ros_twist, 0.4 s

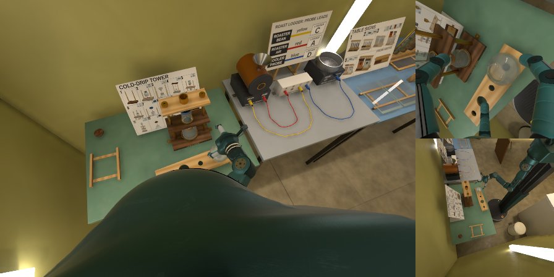R 436 -166 934, 54 4 -84, -84 -7 -54, 128, tips 0 -72 153, 62 36 153, -63 36 152. Base. Camera 92 -16 1661, 46 -12 -88, -25 -97 0

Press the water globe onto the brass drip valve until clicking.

twist: {linear: {x: -0.002, y: -0.002, z: -0.116}, angular: {x: 0.00, y: 0.00, z: 0.00}}
gripper: {position: 0.103}
thumb: {thumb_x: 0.000, thumb_y: 0.032, thumb_z: 0.000}
index: {index_x: -0.027, index_y: -0.016, index_z: 0.000}
middle: {middle_x: 0.031, middle_y: -0.019, middle_z: 0.000}
cmd_vel: {linear: {x: 0.000, y: 0.000}, angular: {z: 0.000}}
